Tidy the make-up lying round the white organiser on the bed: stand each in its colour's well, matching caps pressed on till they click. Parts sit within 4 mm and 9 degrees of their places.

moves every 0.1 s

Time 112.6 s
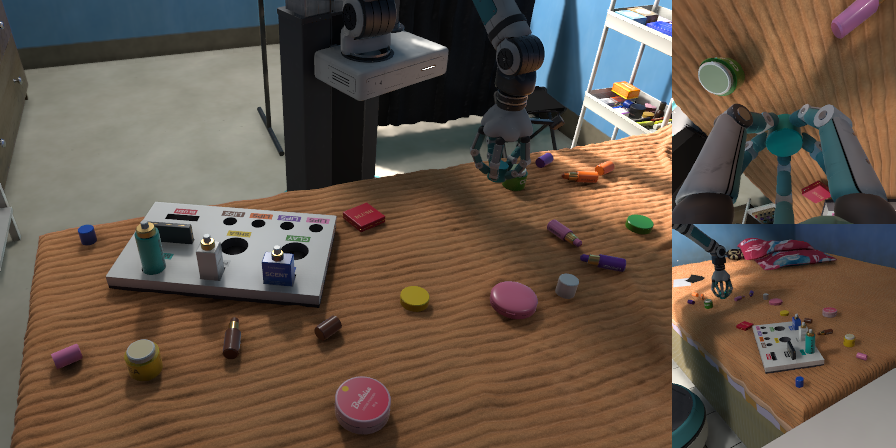C536 R589664524500600500411500454033t500476645i524492645m515521646r486520645l476492646e548545598

R500498500
hold
hold
B500498500
B498493500
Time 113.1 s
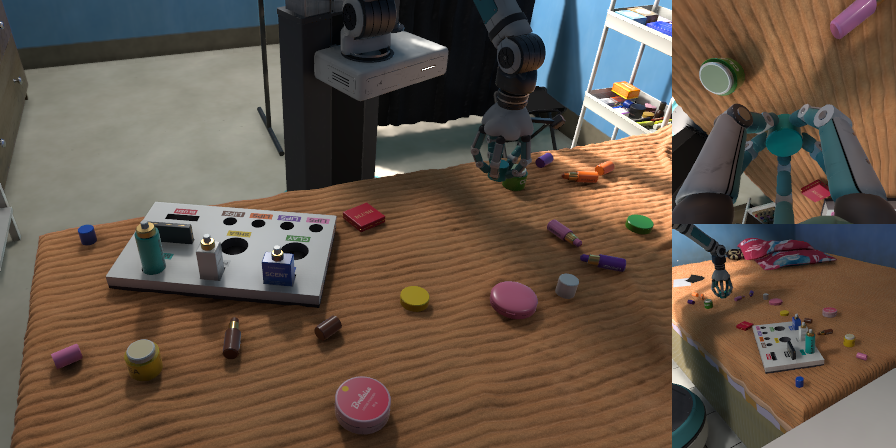C536 R589664524500600500411500454033t500476645i524492645m515521646r486520645l476492646e548545598

B496485500
B494477500
B493470500
B492463500
B490457500
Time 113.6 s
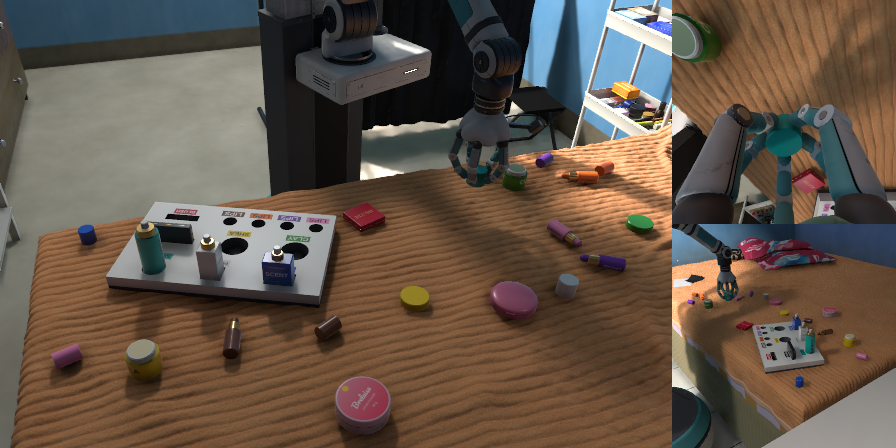C536 R574664517500600500411500454033t500476645i524492645m515521646r486520645l476492646e535545593

B488451500
B487446500
B486442500
B485438500
B484435500
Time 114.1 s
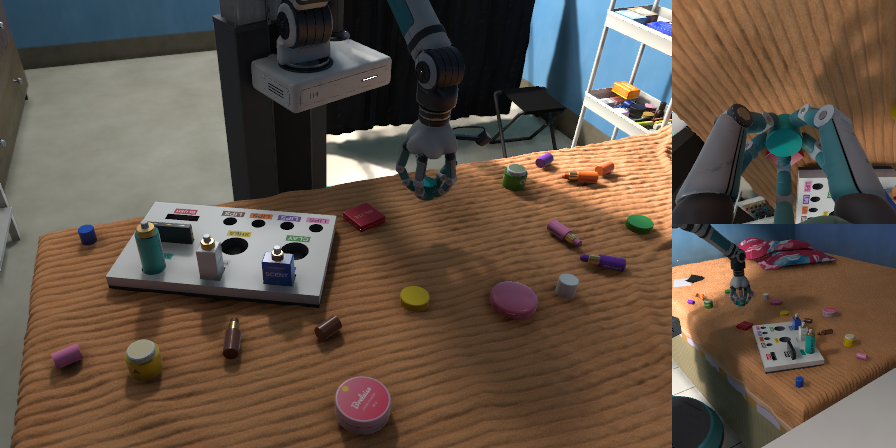C536 R545664504500600500411500454033t500476645i524492645m515521646r486520645l476492646e507545580

B484433500
Rt500516491i475510485m485477484r513480486l526510484 B484432500
B484432500
B484433500
B484435500
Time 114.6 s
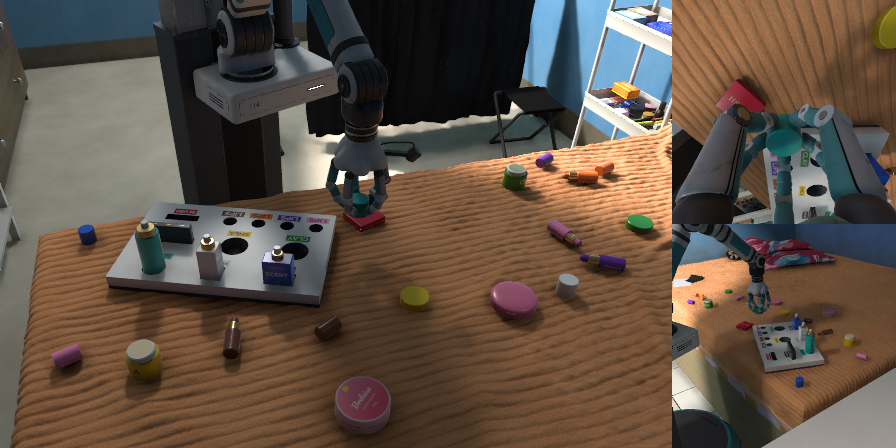C536 R509664489500600500411500454033t500476645i524492645m515521646r486520645l476492646e471545565

B485437500
B486440500
B487444500
B488449500
B489454500
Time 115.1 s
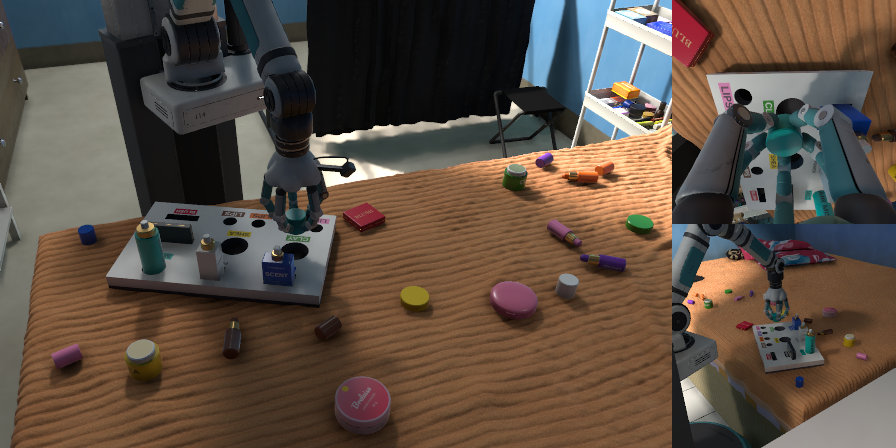C536 R480664476500600500411500454033t500476645i524492645m515521646r486520645l476492646e441545551

Rt500512495i482509490m489482490r509485492l520507489 B490460500
Rt500511495m489483490r508485492 B492467500
B494475500
Ri483508491r508486492l519507490 B496482500
B497489500
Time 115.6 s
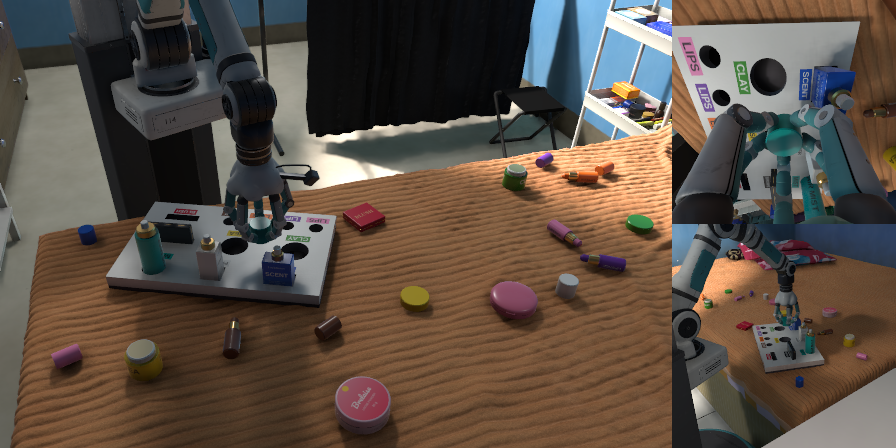C536 R466664469500600500411500454034t500476646i524492646m515521646r485520645l476492646e425545544

Rm490483490
hold
hold
Rt500510495i484507492m491484491r508487493l518506491
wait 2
Rl518506490
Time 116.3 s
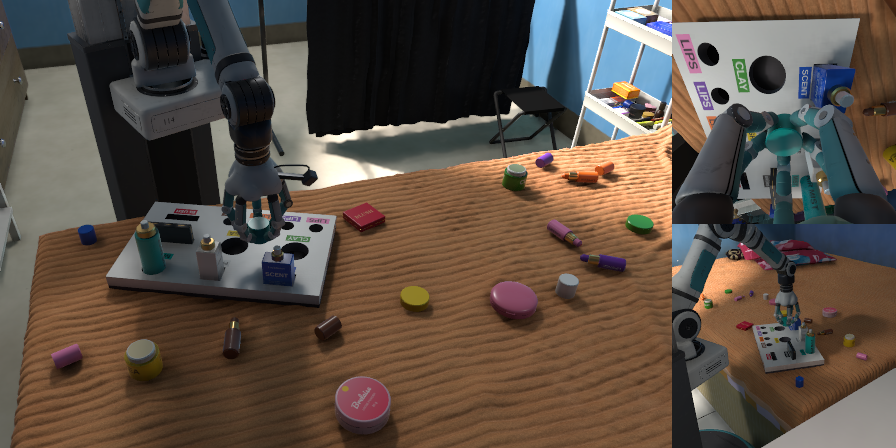C536 R466664470500600500411500454035t500475646i524492646m515521646r485520645l476492646e424545544

Rt500511495i484507491
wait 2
R498494500
R496487499500501500500
R488478495500503500500
R478472492500505500500
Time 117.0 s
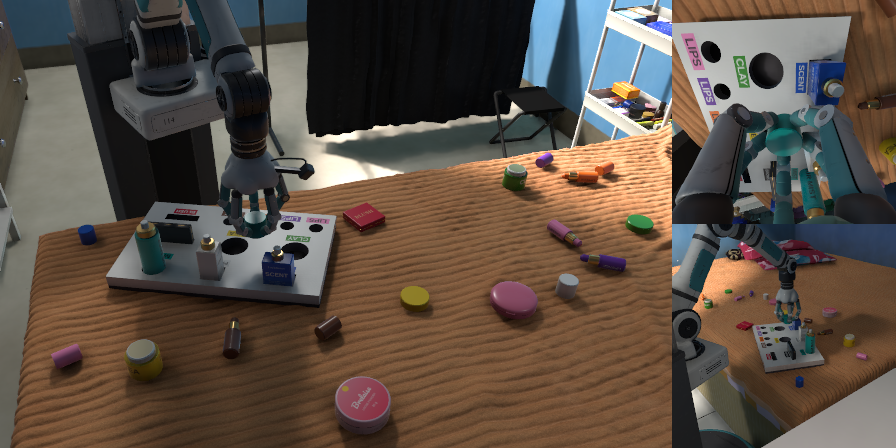C536 R463659469500600500410500456035t500475646i524492646m515521646r485520645l475492646e422543546

R466468489500507500500
R456468488500509500500
R449472489500511500500
R445477491500512501500t500513493i481508489m489481488r510485491l521507488
R443483493500512501500t500515492i478509487m487479486r512483489l524508486
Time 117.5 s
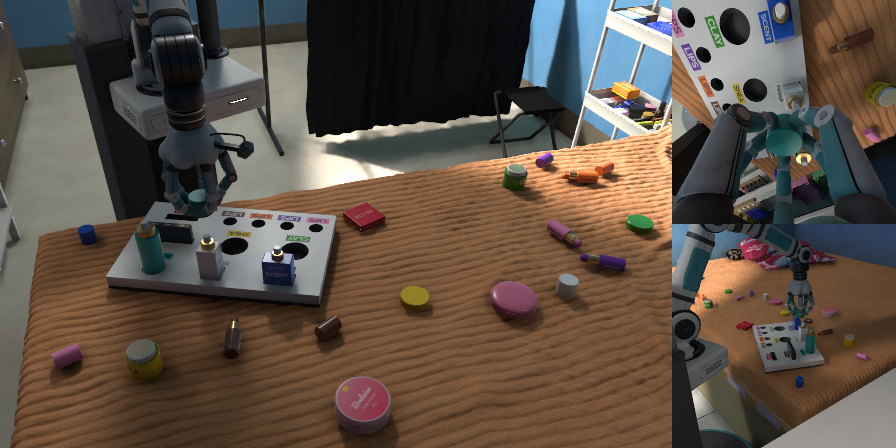C536 R439643463500600500404500473035t500475646i524492646m515521646r485520645l476492646e411538551

R444490496500512501500t500517491i476509485m486477484r513481487l526509484
R452500498500511501500r514480487l527509484
R462509500500509501500t500517491i475510485m485476484
R478512501500505500500r514480487l527509483
R491511502
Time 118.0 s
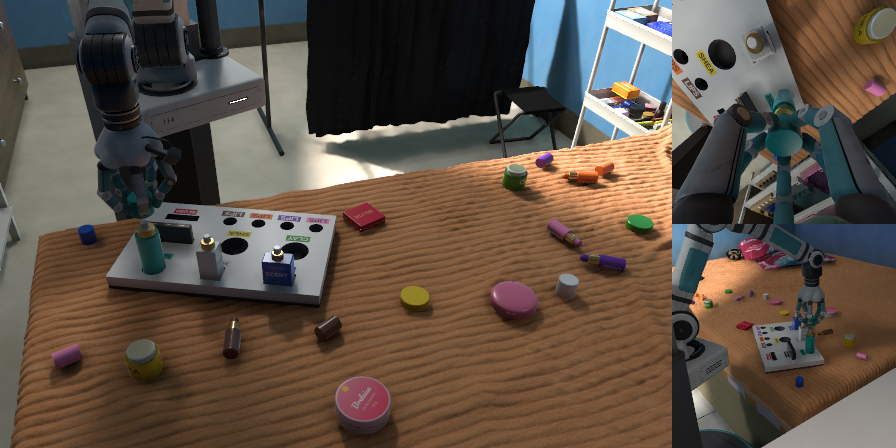C536 R417644461500600500400500490034t500476645i524492645m515521646r486520645l476492646e405537552

R497506501
hold
R500499501
hold
hold
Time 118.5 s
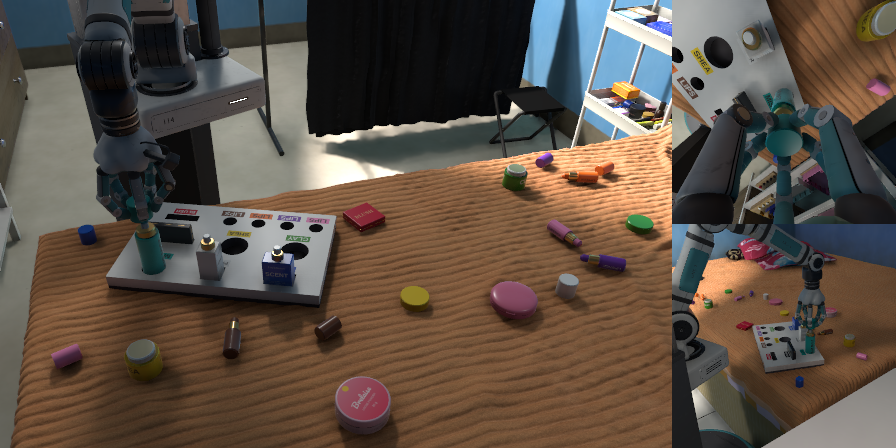C536 R416646462500600500400500490034t500476645i524492645m515521646r486520645l476492646e405537551

hold
hold
R500499501
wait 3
R500504501
R500508501500500501500
R499510501
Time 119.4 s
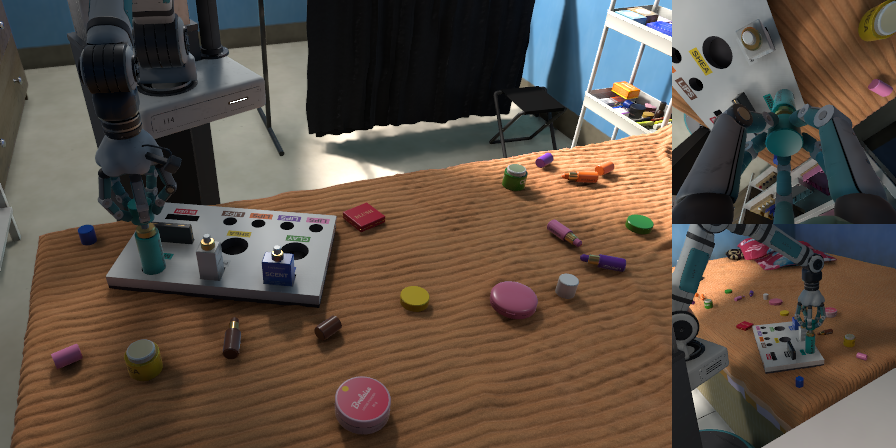C536 R416648462499600500400499490034t500476645i524492646m515521646r486520645l476492646e405537551

R499510501
R499511501
R500510501
R500509500
R499507500
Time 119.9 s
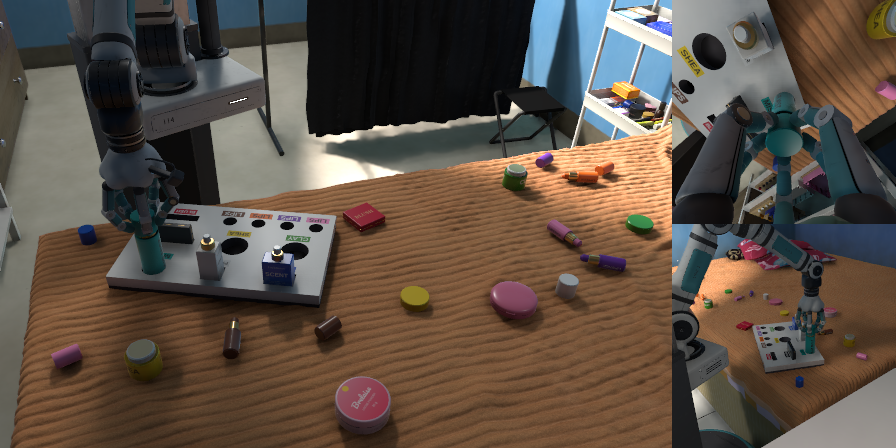C536 R416654462499600500401499490035t500475646i524492646m515521646r485521645l476492646e405539548

R499504501
hold
hold
R499505501
R499509501
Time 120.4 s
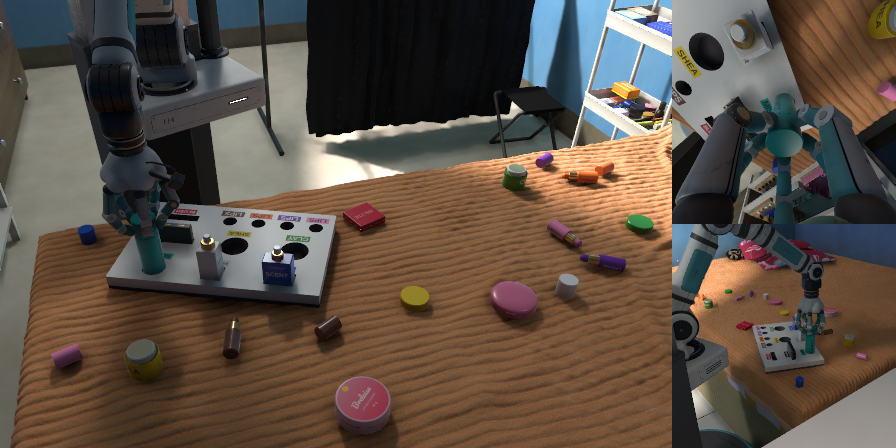C536 R416655462499600500401499490035t500475646i524492646m515521646r485521645l476492646e405539547

R499512501t500518490i475511484
R499515501t500519490i473509484m483476483r516478484
R499516501
R499514502t500521489i471510482m482474481r517476483l529510482
R499508502t500522487i470510480m481473479r518475481l531510480
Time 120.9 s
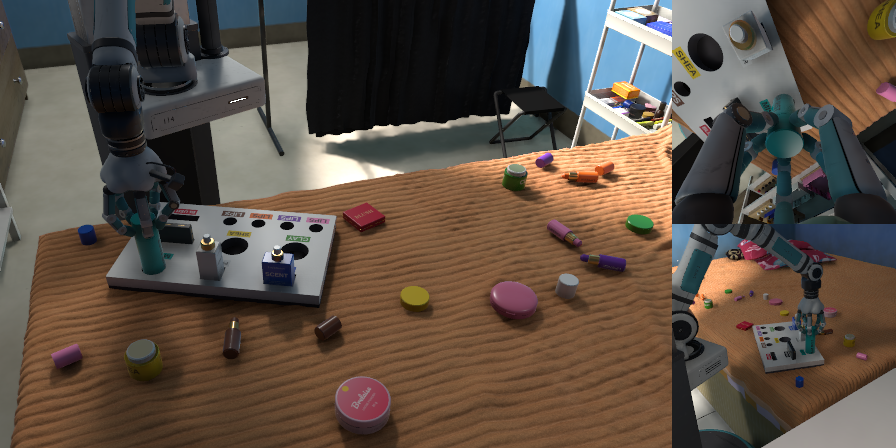C536 R416655461499600499400499490035t500476645i524492645m515521646r485521645l476492645e405539547

R499502501i469511480r518474481
R499495501
R499490501i469511479m480472478l532510479
R499490501
hold
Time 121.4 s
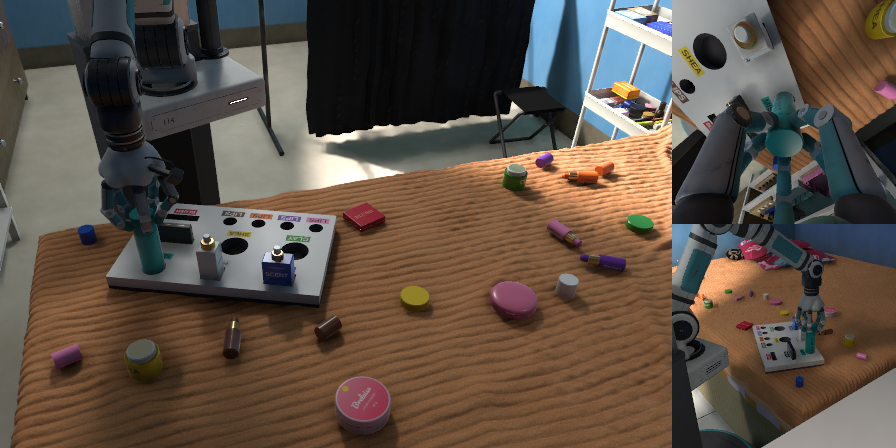C536 R416653462499600500401499490035t500476645i524492645m515521646r485521645l476492645e405538549

hold
Ri470510480m481473479
hold
R500500501
R500502501
R500505501
R499506500
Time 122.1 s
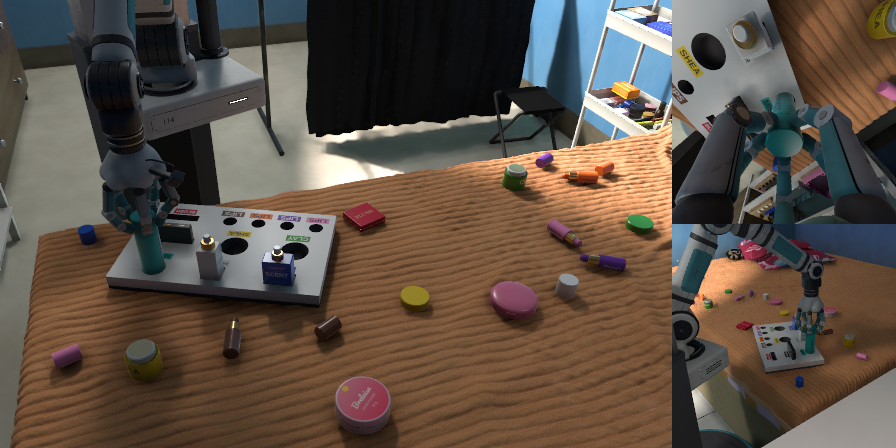C536 R416654462499600500401499490035t500476645i524492645m515521646r485521645l476492645e405538548

R499504500t500522488r518475481l531511480
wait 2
R500500501t500513494i482506491m489484491r511485491l519506491
Rt500501499i498501499m499498499r501498499l502500499
Rt500499500i501500500m500501500r500501500l500499500
hold
Rt500500499m500500499r500500499l500500499
Rt500499500i500500499
Rt500496500i504499500m502503500r498503500l496499500
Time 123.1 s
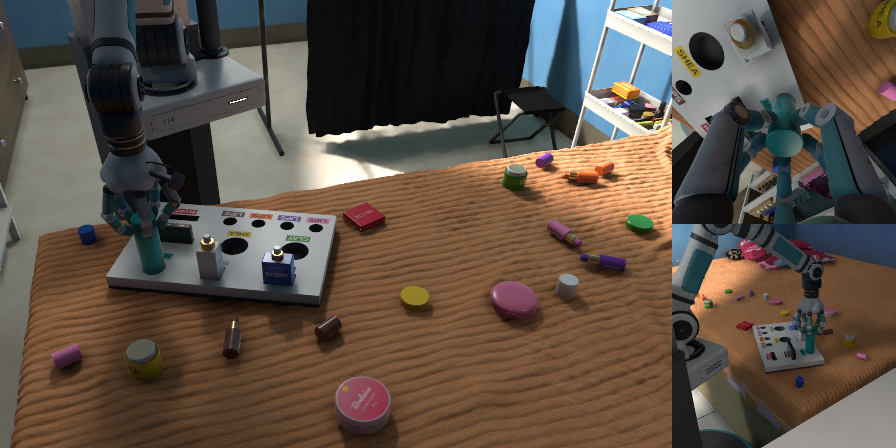C536 R416655462499600500401499490040t500473645i526491646m516523646r484523645l474492646e405539548

Rt500490500i510497500m506507500r494507500l491497500
Rt500490501i510497501m507508500r493509501l490497501
Rt500494501i507498501m504505500r496505501l494498501
Rt500498501i502499501
hold
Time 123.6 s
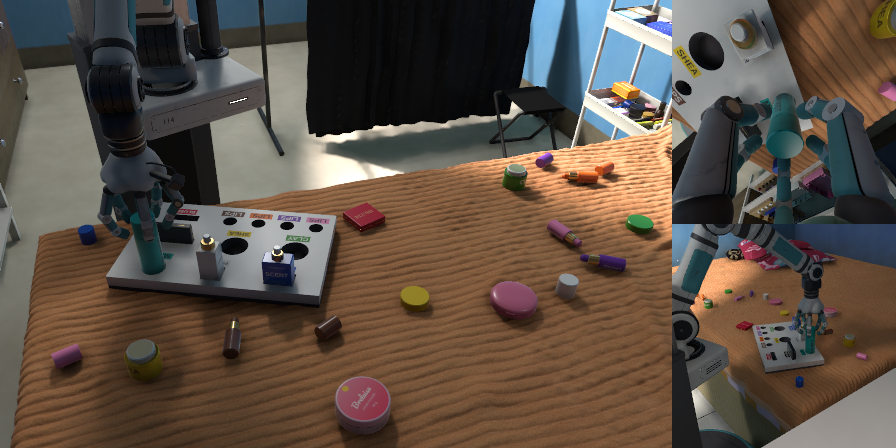C536 R416655462499600500401499490059t500463646i535488647m522530646r478530646l465489647e405539547

R499496501
R499490501
R500483499
R500476497
R502475488500497500500
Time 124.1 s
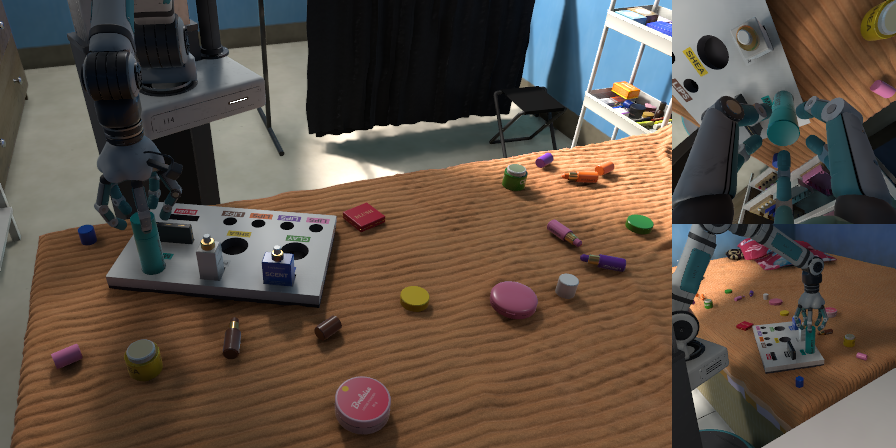C536 R416648461499600500401499490059t500463647i535488647m522530646r478530646l465489647e405538550

R504480472499493500500
R506488457499489499500
R507497447499485499500
R508505443499484500500
R509513443498483500500
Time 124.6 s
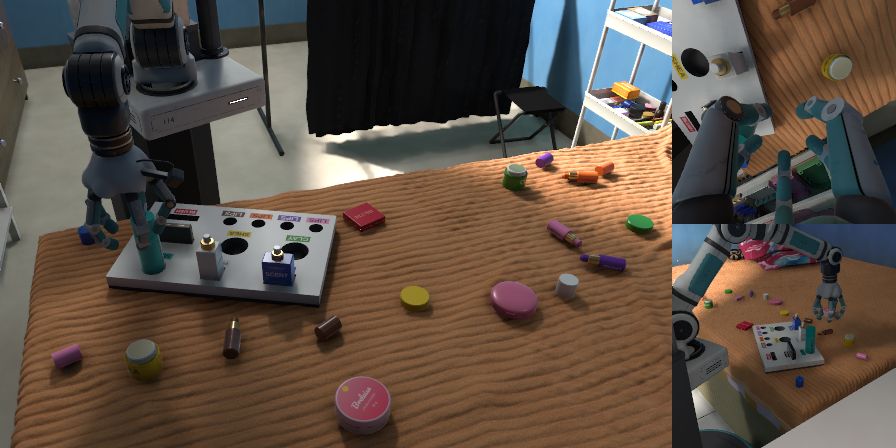C536 R420644437500600499405499468059t500463647i535488647m522531646r478530646l465489647e407548533

R509521446498482500500
R508528449498482499500
R507533456497484499500
R505534466497486500500
R504529478498490500500
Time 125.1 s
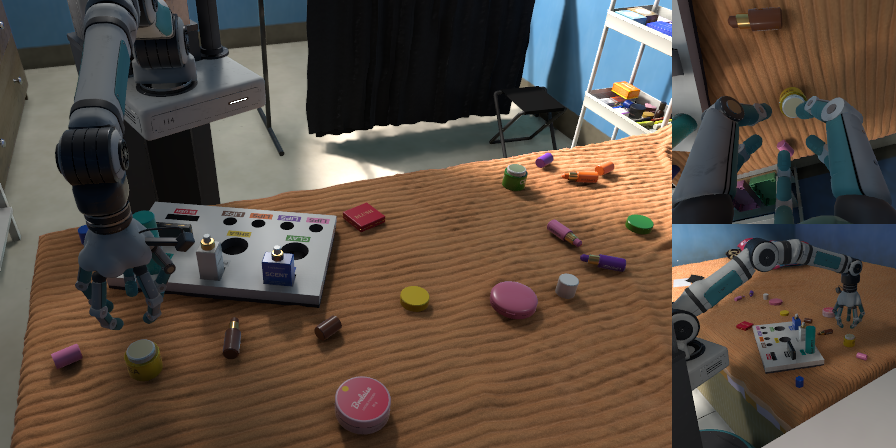C536 R424659411501600496420498440059t500463647i535488647m522531646r478530646l465489647e410574512

R502521489498494500500
R500512496
R500504499
hold
hold
hold
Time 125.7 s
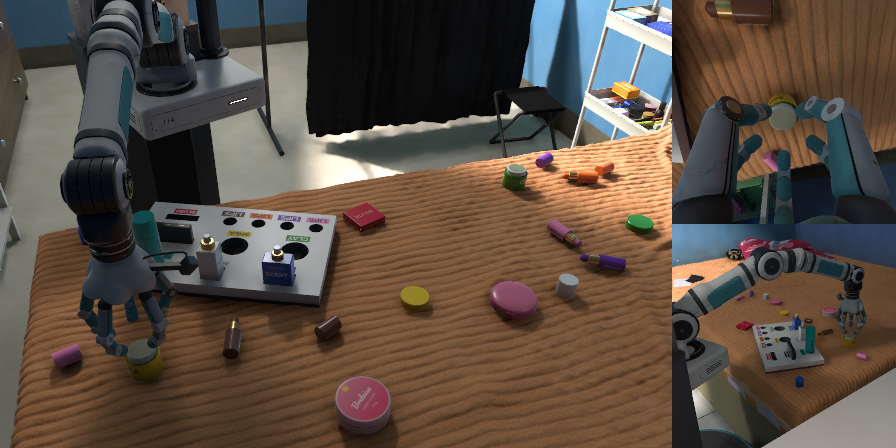C536 R425666408501600495423497436059t500463647i535488647m522531646r478530646l465489647e411579509

R500504501t500497500i503499500m502502501r498502501l497499500
R500509501500499500500t500496500i504499500m502503501r498503501l496499500
R500516501r498503500
R500520501500499499500
R500518501
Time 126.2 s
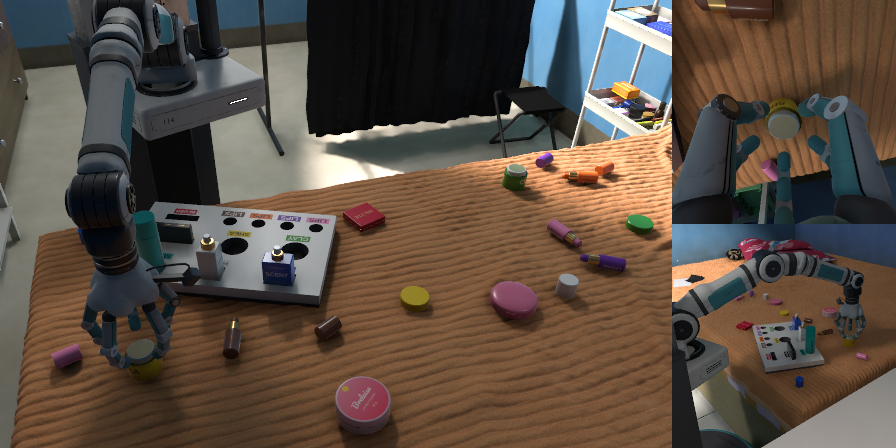C536 R425673408502600495424498435065t500459647i539487647m523533647r476533647l461488647e411582508

R499514501
R500510501
R500507501
R500503501
hold
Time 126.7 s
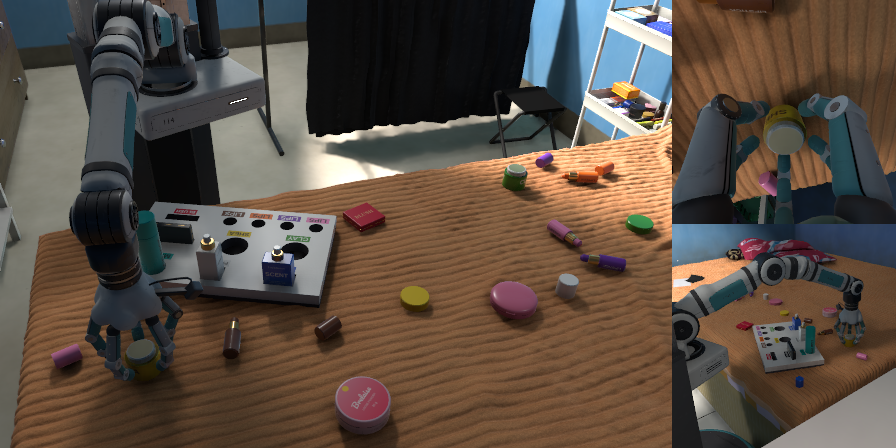C536 R425679408502600495424498435066t500459647i539487647m524533647r476533647l461488647e411584507

hold
Rt500502500i498501500m499498500r501499500l502500500
Rt500505500i495502500m497495500r503496500l505501500
Rt500509500i491503500r505493500l509503500
Rt500505500i495502500m497495500r506492500l505502500
Rt500505500i495502500m497495500r503496500l505502500
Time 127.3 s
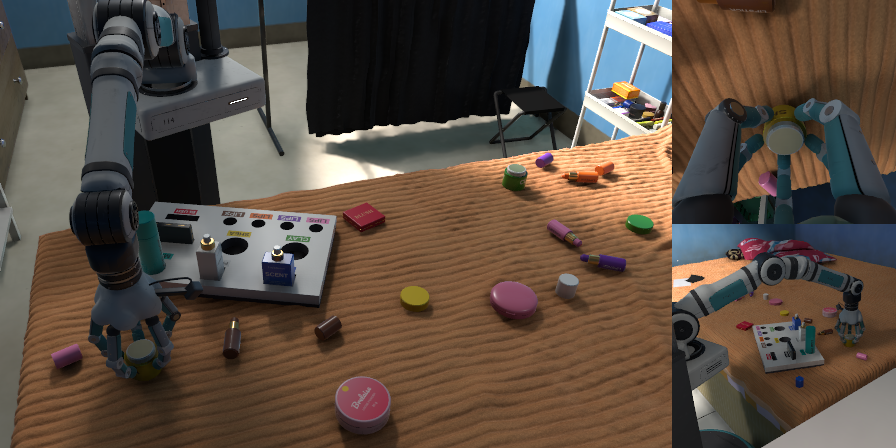C536 R425679408502600495424498435052t500467647i532489647m520528647r481527647l467490647e411584507

Rt500502500i498501500m498498500
Rt500511496i484505494m491488494r508488494l515505494
Rt500520490i472509485m483477485r517477485l527509485
R500498500t500523488i468510481m481473481r520473481l531510481
R500493500t500521489i471509483m483476484r518476484l528509484
R500487501t500520490i472509484m483477485r517476485l527508485
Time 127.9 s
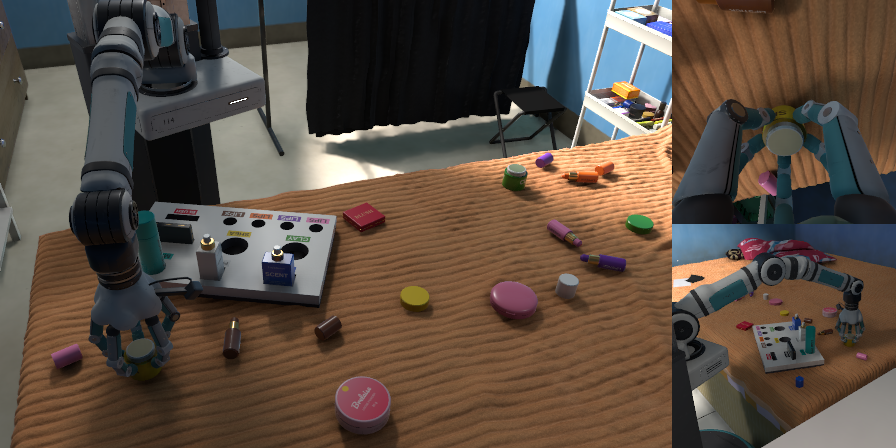C536 R425678407502600495424498435046t500470646i529490646m518525646r482525646l471491646e411584507

R500479501m483476485r517476484l528509485
R500473501i471510484m483476484r518475484l528509484
R500475501
R499482501
R499490501
